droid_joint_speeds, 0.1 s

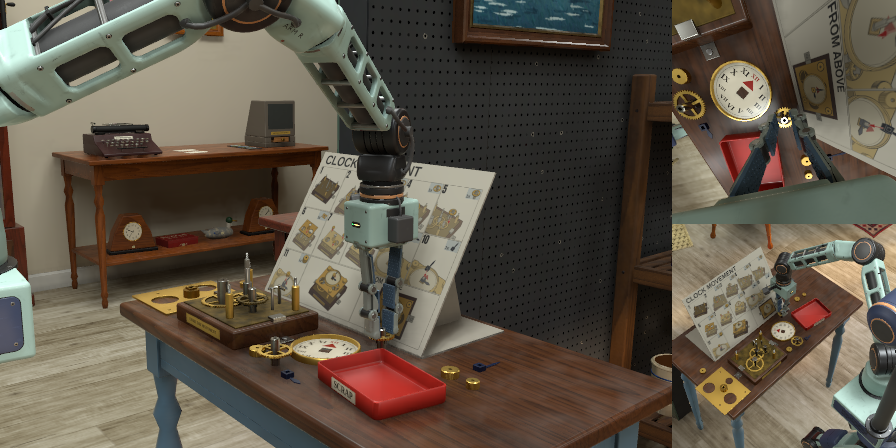R joints 36 60 49 88 -52 56 -65, 589 -44 51, 1 0 -100, 100 8 1, 23. Torso joints 330. Base. Camera -32 -847 395, 55 81 -19, 83 -56 1

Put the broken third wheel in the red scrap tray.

[0.01, -0.06, 0.07, -0.06, 0.16, 0.15, -0.01, 0.84, 0.000, 0.000, 0.000, 0.00]
